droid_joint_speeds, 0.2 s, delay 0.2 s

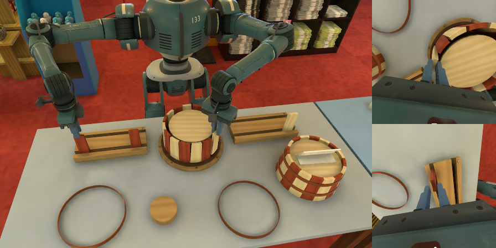R joints 110 75 -113 100 -85 86 114, 426 -423 143, 0 1 -100, -100 1 0, 19. L joints 103 20 -106 83 -76 80 15, 506 72 152, 0 0 -100, -71 -71 0, 10. Torso joints 392. Base. Camera 1133 -154 830, -70 13 -70, 17 99 1

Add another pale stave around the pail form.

[-0.05, 0.00, -0.01, 0.00, -0.02, -0.06, 0.00, 0.83, -0.05, -0.02, -0.02, -0.02, -0.04, -0.04, -0.03, 1.00, 0.000, 0.000, 0.000, 0.00]
